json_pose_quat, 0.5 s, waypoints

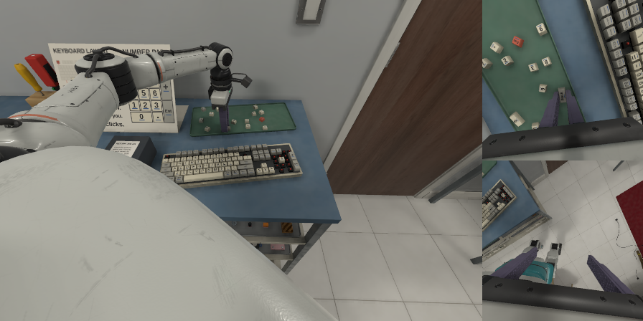R 314 -200 1265, 0 0 -100, 0 -100 0, 128. L 532 488 866, 0 0 -100, -84 -55 0, 17. Base. Head 41 49. Camera 129 52 1338, 50 44 -75, 66 -75 0
{"right": {"position": [0.314, -0.200, 1.265], "rotation": [0.000, -1.000, 0.000, 0.000], "gripper": 0.128}, "left": {"position": [0.532, 0.488, 0.866], "rotation": [0.002, -0.879, 0.476, -0.001], "gripper": 0.017}, "base": [0.000, 0.000, 0.000], "head": [0.720, 0.850]}

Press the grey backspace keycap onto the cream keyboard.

{"left": {"position": [0.532, 0.487, 0.887], "gripper": 0.009}}
